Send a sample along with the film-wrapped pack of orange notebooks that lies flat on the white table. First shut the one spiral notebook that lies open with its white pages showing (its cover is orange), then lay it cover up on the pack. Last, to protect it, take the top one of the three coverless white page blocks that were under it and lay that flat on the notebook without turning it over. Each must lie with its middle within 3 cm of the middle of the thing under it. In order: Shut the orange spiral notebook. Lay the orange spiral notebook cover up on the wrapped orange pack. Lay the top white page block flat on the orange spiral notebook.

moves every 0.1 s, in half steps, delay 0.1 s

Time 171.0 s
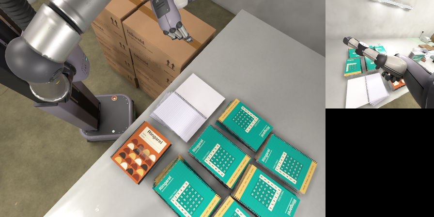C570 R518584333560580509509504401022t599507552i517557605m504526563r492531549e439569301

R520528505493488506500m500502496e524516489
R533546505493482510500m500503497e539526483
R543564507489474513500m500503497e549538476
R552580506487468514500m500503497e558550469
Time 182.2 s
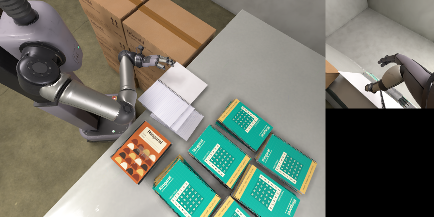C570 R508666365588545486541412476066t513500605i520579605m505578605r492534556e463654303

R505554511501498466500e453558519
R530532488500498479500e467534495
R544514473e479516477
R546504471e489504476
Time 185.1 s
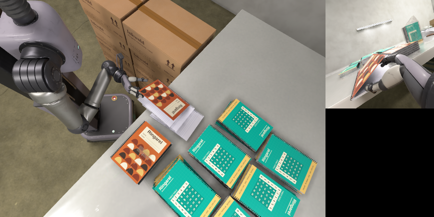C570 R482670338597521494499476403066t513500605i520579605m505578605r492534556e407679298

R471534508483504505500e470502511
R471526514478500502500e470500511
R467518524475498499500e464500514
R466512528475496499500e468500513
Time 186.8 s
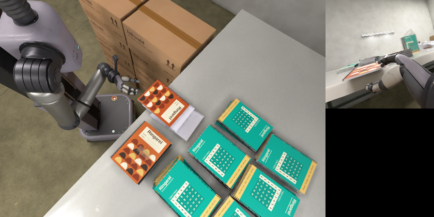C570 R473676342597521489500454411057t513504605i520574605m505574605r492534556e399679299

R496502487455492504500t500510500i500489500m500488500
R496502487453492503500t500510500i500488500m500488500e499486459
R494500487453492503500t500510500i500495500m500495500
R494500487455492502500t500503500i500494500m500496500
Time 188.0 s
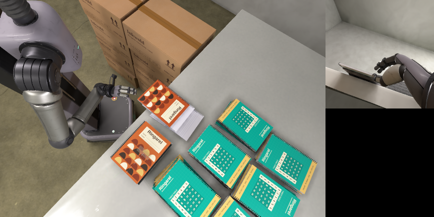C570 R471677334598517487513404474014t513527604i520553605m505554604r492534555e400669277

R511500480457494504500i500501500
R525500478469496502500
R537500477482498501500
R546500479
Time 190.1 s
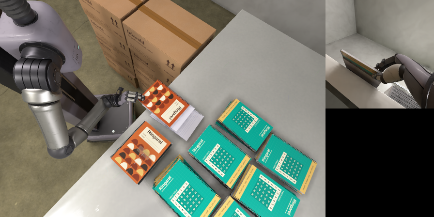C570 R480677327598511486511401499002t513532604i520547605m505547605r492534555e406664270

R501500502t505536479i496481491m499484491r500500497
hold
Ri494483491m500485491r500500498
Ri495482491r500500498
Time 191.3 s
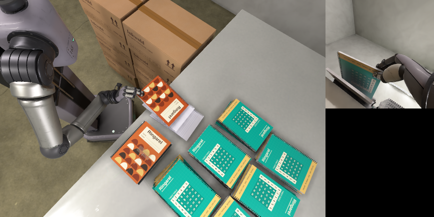C570 R480662327598511486511401499000t513535604i519547606m505547605r492535548e406651270

R501460502e499452504
Rt504533480i496480490m499484490r500501500e499468504
hold
hold
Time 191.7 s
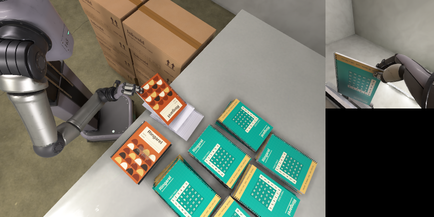C570 R480658327598511486511401499000t512535604i520547606m505548605r492536547e406645271

Rm499482488
hold
hold
R502476499499500498500
R505452496501500496500
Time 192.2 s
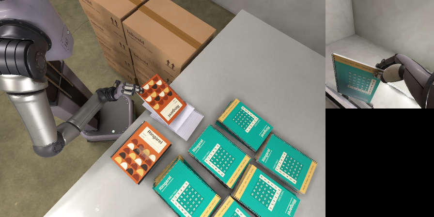C570 R480658327598511486511401499000t512535604i521547606m505548605r492536547e406645271

R507422490500500494500
R505406480500500492500
R491408453t506531481
R477426425
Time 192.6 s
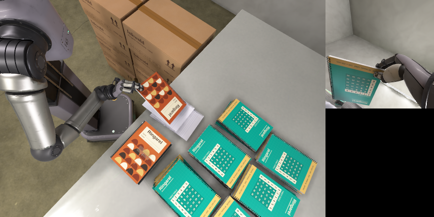C570 R481645325599508486508400499000t511536604i521547606m505549606r492536547e408638263

R464452402501498502500
R459470391501498504500
R456482388502500506500
R457486390502500506500
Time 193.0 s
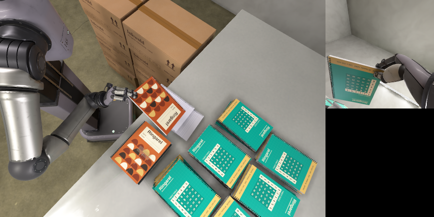C570 R475637308599509488509400499000t512536603i521547606m505549606r492536547e411614250

R464488408t506530482m499480487
R472490429499502502500
R479492446
R480494452501502502500
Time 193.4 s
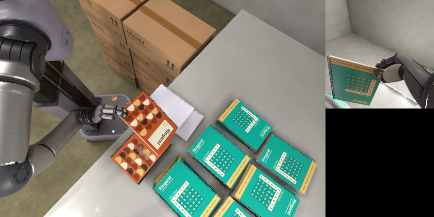C570 R469635294599512488512401498000t512536604i521547606m505549606r492536547e415599247

R480494450501500502500
R476494438501500504500e477446498
R471492425e458440497
R467490418501502504500e450438499
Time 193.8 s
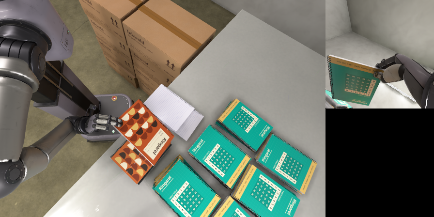C570 R465634283598514488514401498000t512536604i521547606m505549606r492536547e415588247

R464488415501502504500e455442504
R472492437e472458504
R486494464501500502500e480476503
Rt506530483m499479486e492490502
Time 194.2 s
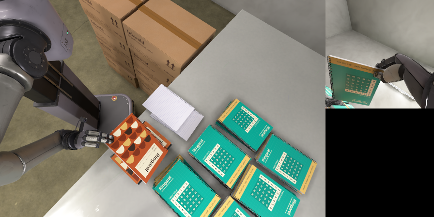C570 R459633270598517488517401498000t512536604i521547606m505549606r492536547e408580248

R500498500
hold
hold
R498522507
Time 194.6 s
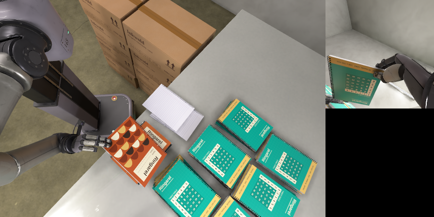C570 R459633269598517488517402498000t512536604i521547606m505548606r492536547e408580248

R494546508e500552492
R494558508e495562491
R494552508e494556493
R494546508498498501500
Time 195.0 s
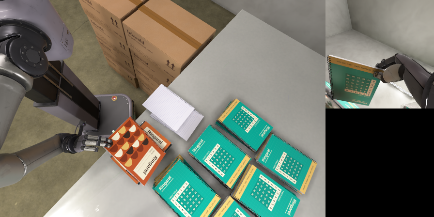C570 R458640270598517488517401498000t512536604i521547606m505548606r492536547e408589247

R494544510
R496542509500498500500
R498536507500498500500
R497530505
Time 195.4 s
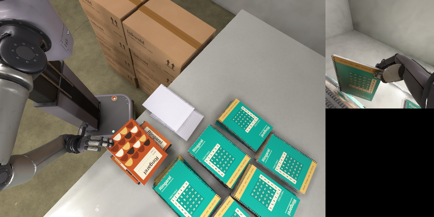C570 R457647271598517489517401498000t512535604i521546606m505548605r492536547e409595247

R497528505
R498528507500498500500
R498528507
R496532507
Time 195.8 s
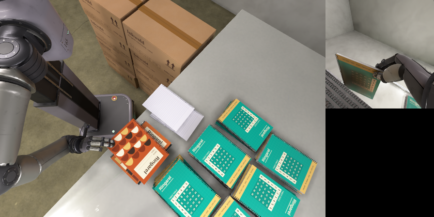C570 R457652271598517490517401499000t513534604i521546606m505547604r492536547e405601247

R496540507t506532482m499482488
R496552507500498500500
R496554507
R498546507
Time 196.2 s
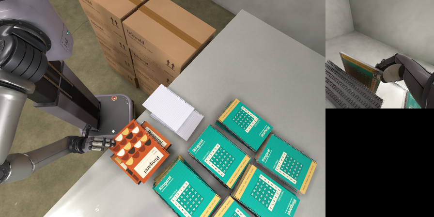C570 R456660272598516490516401498000t513534605i521546606m505545604r492536547e393610251

R499530504
R501514504t505534480i495481490m499484490
R501504502499500502500
hold
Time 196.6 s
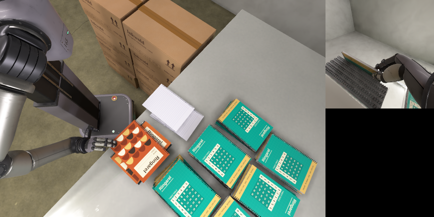C570 R455665273598516491516401499000t513533605i520545605m505545604r492536547e390614253

hold
R502500501501500502500t504530484i496484492m499486492
Rt501513495i498493497m500494497
R502502501t500499500i500501500m500501500
R500502506500498500500t500499500i500502500m500502500
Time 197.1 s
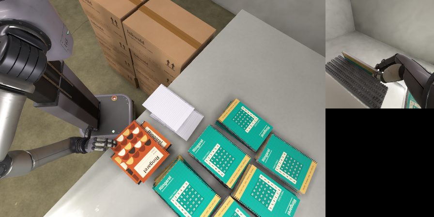C570 R455665273598517491517401499001t513532605i520546605m505545604r492536547e390614253

R490502524500494500500t500498500i500503500m500503500
R483502544500490500500t500497500i500503500m500504500
R488504574501488502500t500491500i500508500m500510501r500499503
R500510596501488502500t500493500r500498505
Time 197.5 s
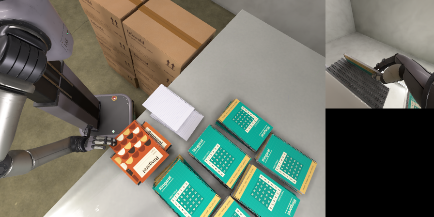C570 R454666277598517494517401499009t513529605i520550606m505550604r492536547e389615253

R519516613499488504500m500504501r500498505
R536522621499490504500i500501500r500499505
R550526625499490504500t500500499
R554528626m500499500
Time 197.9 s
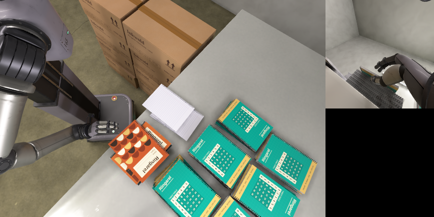C570 R457669296598519500519402500021t513523605i520556606m505556605r492533554e385626260

R559532623501498502500
R566534617500506500500r500500501e516598579
R575536604499514498500e538598583
R580534586499518496500e554588580
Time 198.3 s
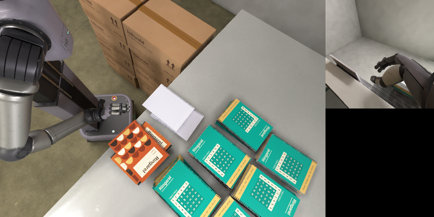C570 R467674316598519499519402500020t513523604i520555605m505556605r492533555e387643273

R576524549499514496500e551562556
R568512514499508498500
R557504490
R548500485
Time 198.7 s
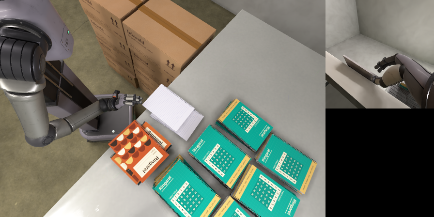C570 R480678323598517491517401499020t513523604i520555605m505556605r492533556e395651280

R532500489
hold
hold
hold
